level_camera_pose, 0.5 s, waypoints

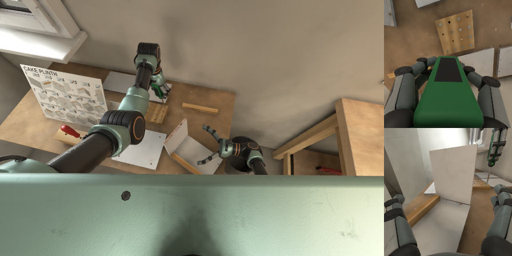R 43 719 251, -99 0 16, 16 0 99, 126, tips 0 -90 136, 12 89 137, -12 89 137. L -163 658 504, -1 100 -2, -86 0 51, 35, tips 0 26 145, 12 -27 146, -12 -26 146. Base. Camera 830, 0 91 42, 100 0 0
R511680313401500516516500599126t500500500i500500500m500500500 L459664376499600498414500551035t500500500i500500500m500500500 B500500500

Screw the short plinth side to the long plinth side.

Rm500501499 L459656376499600499414499551020t500457475i500530489m500537482
